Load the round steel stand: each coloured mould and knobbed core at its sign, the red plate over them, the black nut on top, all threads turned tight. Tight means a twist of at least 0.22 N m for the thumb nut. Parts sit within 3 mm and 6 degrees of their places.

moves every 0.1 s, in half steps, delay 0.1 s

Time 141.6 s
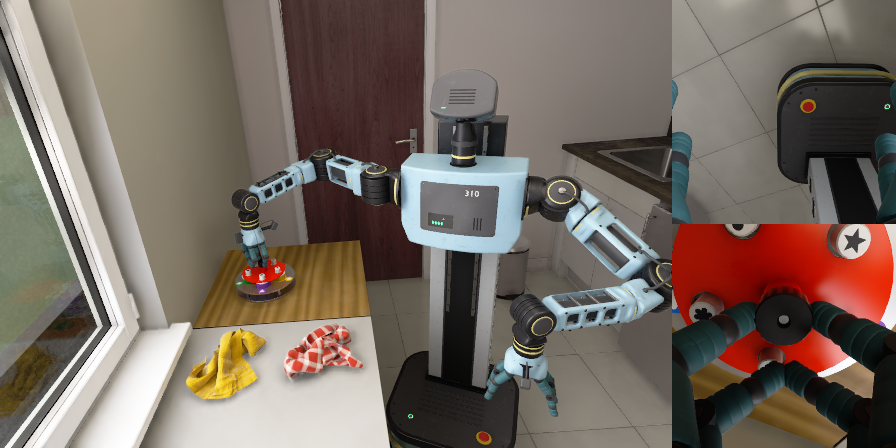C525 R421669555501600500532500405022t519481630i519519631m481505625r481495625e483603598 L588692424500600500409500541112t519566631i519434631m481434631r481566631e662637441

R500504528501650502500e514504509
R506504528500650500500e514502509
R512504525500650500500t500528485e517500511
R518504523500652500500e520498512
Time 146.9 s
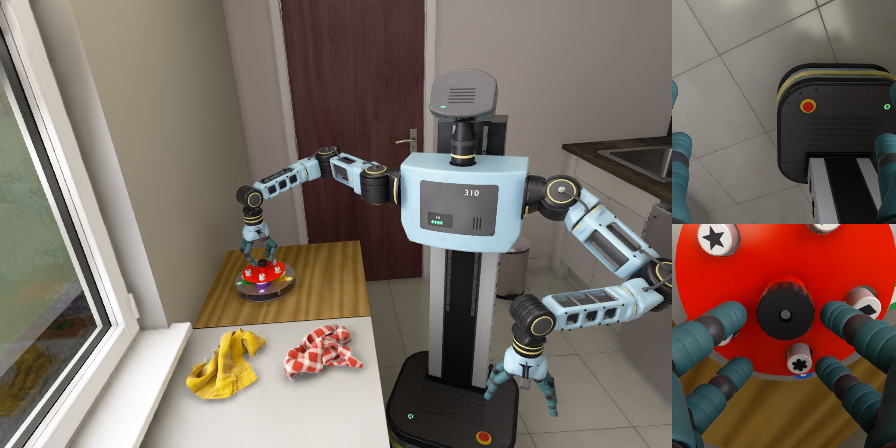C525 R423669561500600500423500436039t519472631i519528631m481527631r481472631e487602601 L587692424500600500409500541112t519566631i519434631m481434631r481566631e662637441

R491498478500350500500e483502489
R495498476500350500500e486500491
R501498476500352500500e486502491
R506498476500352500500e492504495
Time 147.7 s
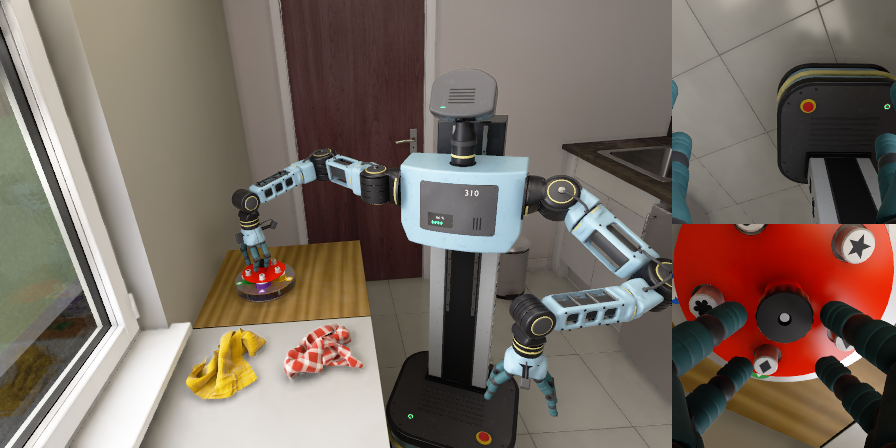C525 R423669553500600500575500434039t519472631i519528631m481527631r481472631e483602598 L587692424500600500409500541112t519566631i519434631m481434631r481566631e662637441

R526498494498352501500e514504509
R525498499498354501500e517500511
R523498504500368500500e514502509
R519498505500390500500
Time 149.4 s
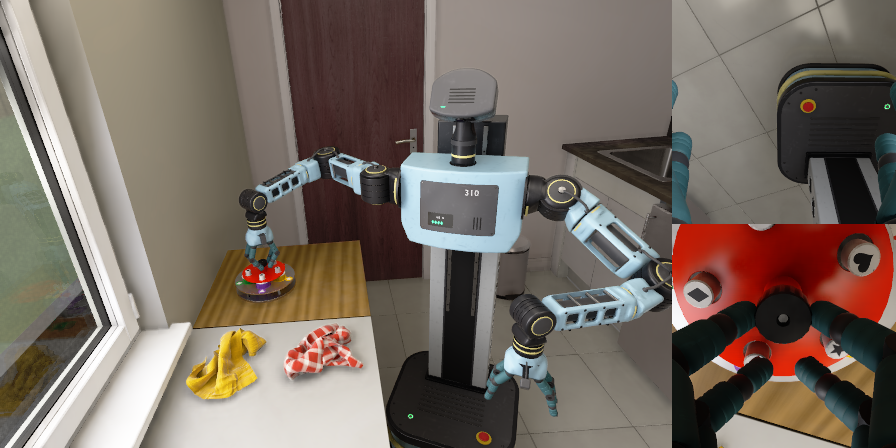C525 R427669552500600500593500537024t519480631i519520631m481506626r481494626e486602600 L587692424500600500409500541112t519566631i519434631m481434631r481566631e662637441

R489504498500588500500i500458472m500473480r500527480e489506494
R487504501500594500500t500531483i500457471m500473480r500527480
R488504502500596500500t500531484
R487504505500596500500
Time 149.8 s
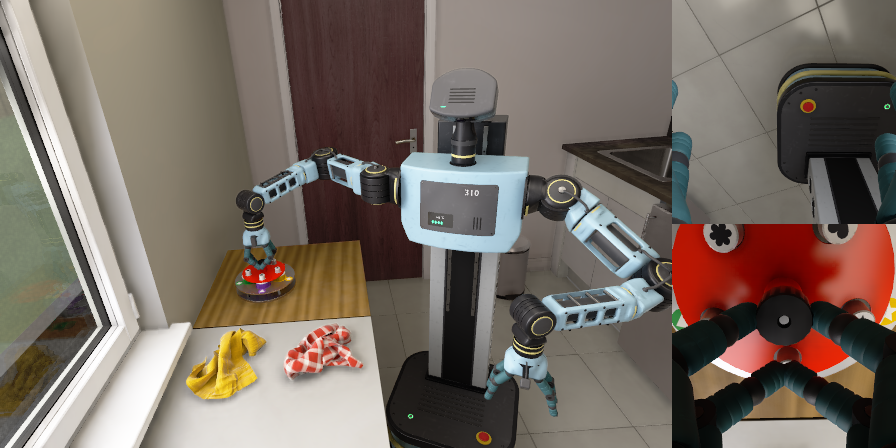C525 R425669552500600500599500486022t518481630i519520631m481505625r481495626e484602599 L587692424500600500409500541112t519566631i519434631m481434631r481566631e662636441

R488504507500592500500
R491504505499576503500e497508499
R493504505499558503500e500508500
R496504506498544501500
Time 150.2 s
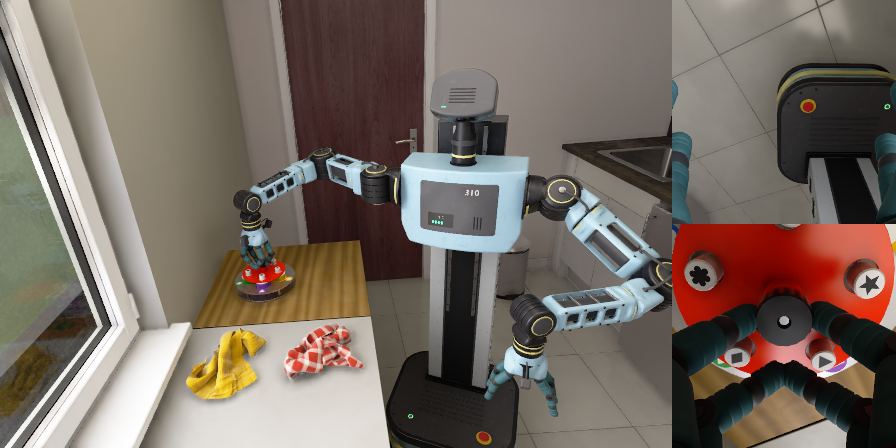C525 R423669553500600500583500444022t518481630i519520631m481505625r481495626e483603599 L588692424500600500409500541112t519566631i519434631m481434631r481566631e662636441

R501500502500500500500
hold
hold
hold
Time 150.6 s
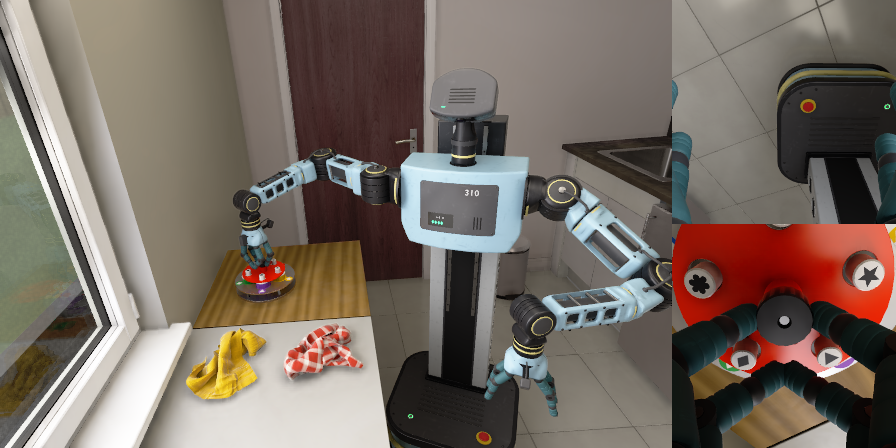C525 R423669553500600500582500443022t518481630i519520631m481505625r481495626e483603598 L588692424500600500409500541112t519566631i519434631m481434631r481566631e662637441

hold
hold
R501502502500508500500
R499504503501514502500
R499504503501518502500
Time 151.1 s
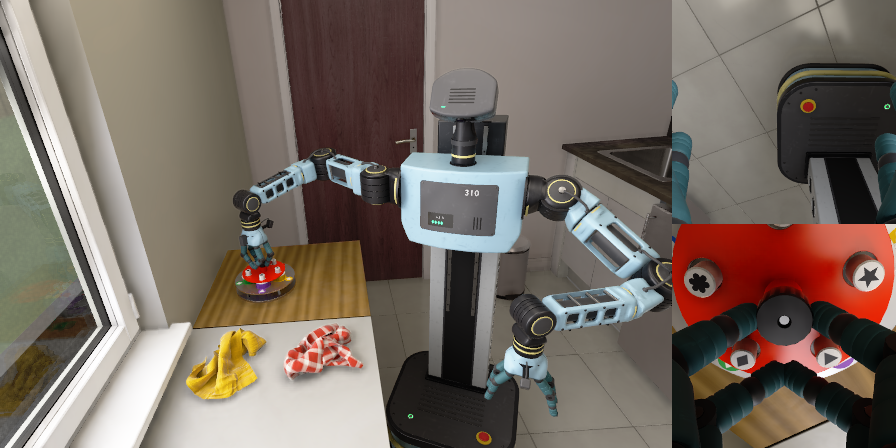C525 R423669553500600500581500441022t518481630i519520631m481505625r481495626e483602598 L588692424500600500409500541112t519566631i519434631m481434631r481566631e662636441

R499504503501516502500
R499504503498512501500
hold
Rt501530485i499456471
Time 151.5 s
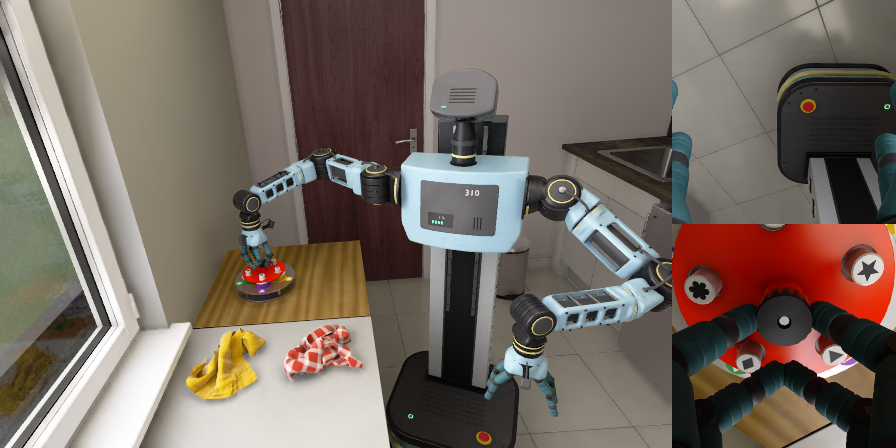C525 R423669553500600500577500436022t517481630i519520631m481505625r481495626e483602598 L588692424500600500409500541112t519566631i519434631m481434631r481566631e662637441

Ri499456471
Ri499456470
Ri499456470
Rt501516494i499475489m500485492r500515492
R500502500t501500500i500500501m500501500r500501500
R500500500t500498500i500502500m500502500r500498500
R500496500t500496500i500504500m500504500r500496500
R501484502t500490500i500510499m500514502r500485502
R503468501t501486500i500512499m500519503r500480503
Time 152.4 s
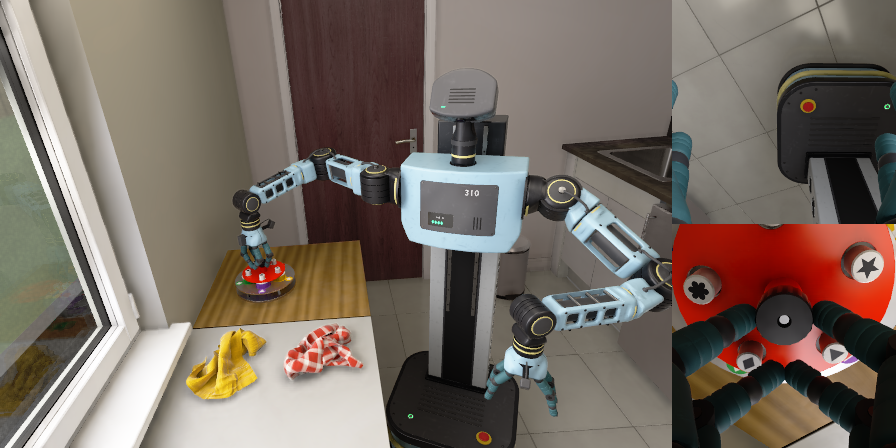C525 R422669553500600500576500435030t518477630i519524631m481508626r481492626e483602598 L587692424500600500409500541112t519566631i519434631m481434631r481566631e662637441

R503446501t501492501i500508500m500519504r500481504
R503422501t501498500i500503500m500514503r500487503e503494501
R503408501r500492502e503494501
R503406501t500501500e500498500
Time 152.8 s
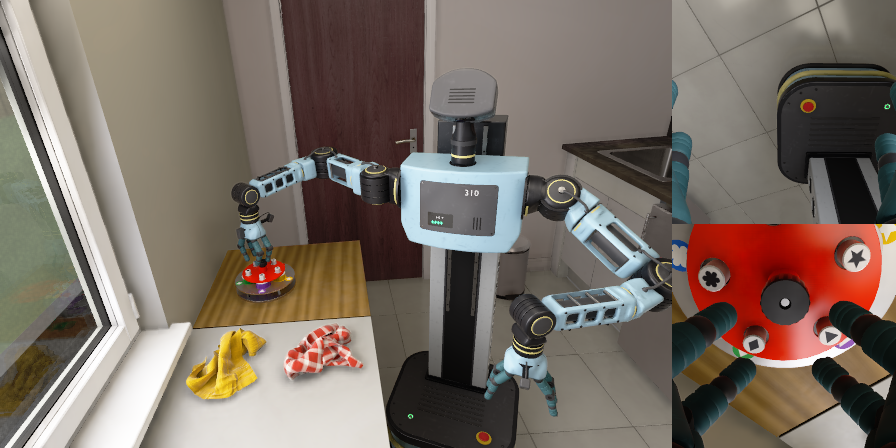C525 R422660553500600500576500435049t519468631i519533631m481528630r481472630e484601599 L587692424500600500409500541112t519566631i519434631m481434631r481566631e662637441

R503418501m500503500e494494496
R503434501m500502500
R503456501r500499500
hold
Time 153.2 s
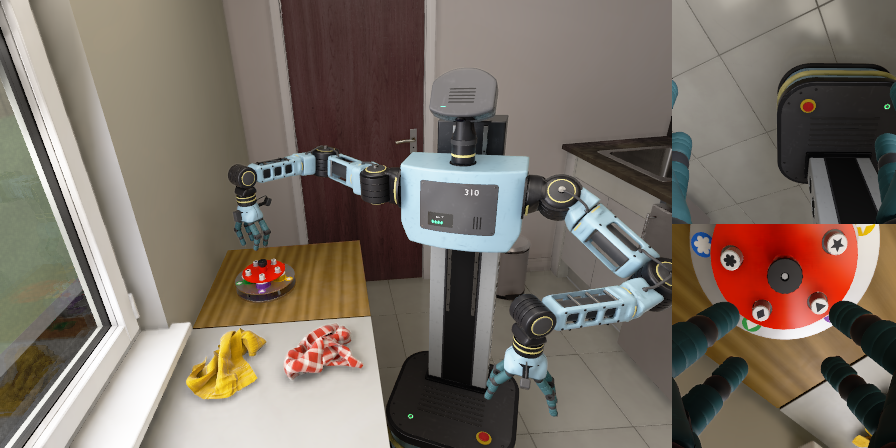C525 R423647553500600500576500435048t518468631i519532631m481531631r481469631e484600599 L587692424500600500409500541112t519566631i519434631m481434631r481566631e662636441

R503490501
hold
hold
hold
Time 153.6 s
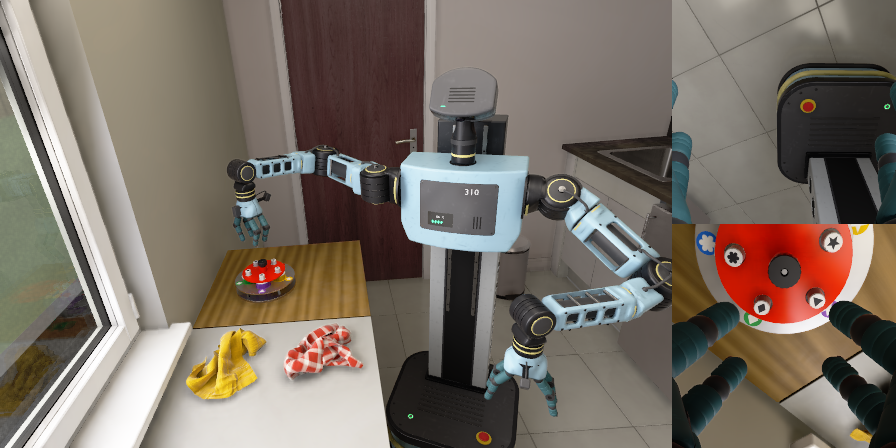C525 R423645553500600500576500435048t518468631i519532631m481532631r481469631e484600599 L587692424500600500409500541112t519566631i519434631m481434631r481566631e662636441

hold
hold
hold
hold
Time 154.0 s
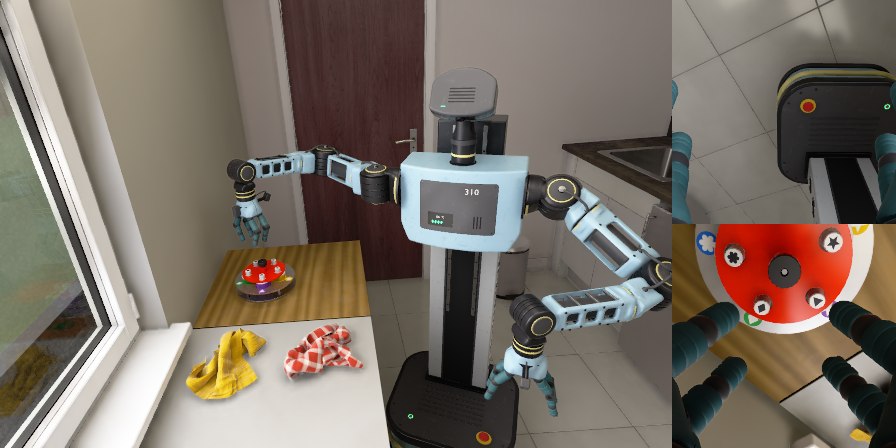C525 R423645553500600500576500435048t518468631i519532631m481532631r481469631e484600599 L587692424500600500409500541112t519566631i519434631m481434631r481566631e662636441

hold
hold
hold
hold
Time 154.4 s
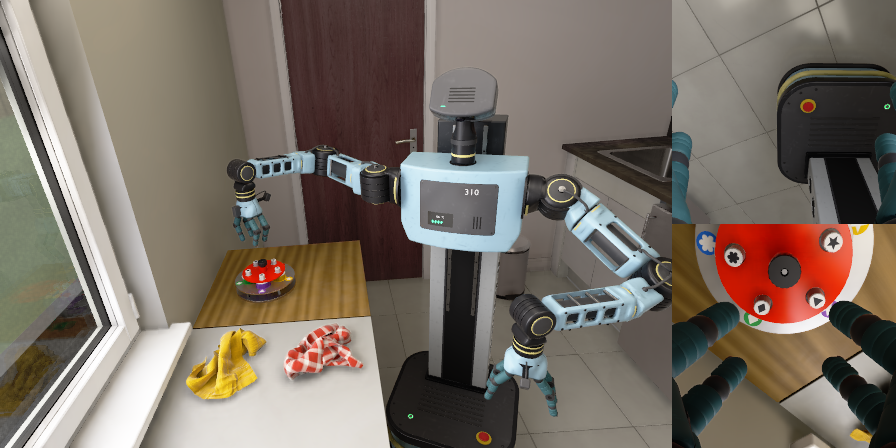C525 R423645553500600500576500435048t518468631i519532631m481532631r481469631e484600599 L587692424500600500409500541112t519566631i519434631m481434631r481566631e662636441

done
